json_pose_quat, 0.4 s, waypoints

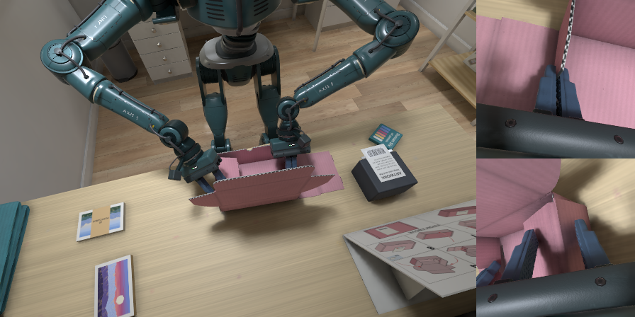R 545 -130 72, 55 43 -71, 1 -86 -51, 45. L 511 95 33, 63 0 -78, 0 -100 0, 2. Base. Camera 814 -71 697, -51 1 -86, 14 99 -7
{"right": {"position": [0.545, -0.130, 0.072], "rotation": [0.254, -0.923, 0.072, -0.281], "gripper": 0.045}, "left": {"position": [0.511, 0.095, 0.033], "rotation": [0.000, -0.943, 0.001, -0.332], "gripper": 0.002}, "base": [0.000, 0.000, 0.000]}

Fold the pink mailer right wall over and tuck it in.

{"right": {"rotation": [0.256, -0.924, 0.071, -0.275], "gripper": 0.042}, "left": {"rotation": [-0.004, -0.944, 0.004, -0.330], "gripper": 0.000}}
